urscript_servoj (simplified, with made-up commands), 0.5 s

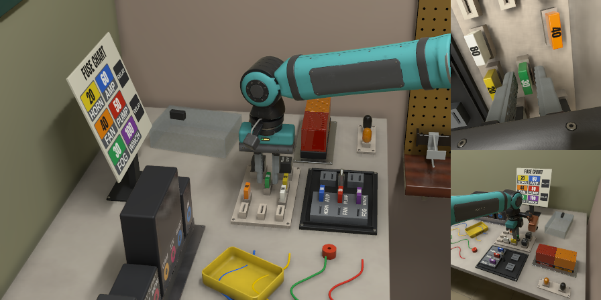R joints 9 2 104 0 74 75, 660 -90 44, 0 0 -100, 99 12 0, 22. Base. Camera 334 1137 864, 28 -81 -51, -95 -30 -4
servoj([0.1487, 0.0298, 1.8109, 0.0009, 1.2983, 1.3052])
rq_move(204)
set_base([0.000, 0.000, 0.0000])

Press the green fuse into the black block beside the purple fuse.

servoj([0.1490, 0.0302, 1.8131, 0.0011, 1.2965, 1.3049])
rq_move(255)
set_base([0.000, 0.000, 0.0001])
